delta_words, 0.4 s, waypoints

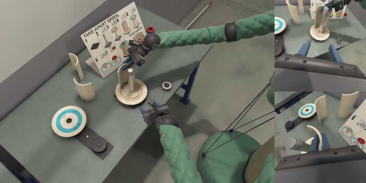R -81 1063 839, -73 60 -33, -41 1 91, 12. L 47 1007 560, -32 59 74, 92 0 39, 62. Camera 1258, 0 84 54, 100 1 0

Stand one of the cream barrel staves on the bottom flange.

R right 6 down 2 near 7 tipaway 1 close 12 L right 0
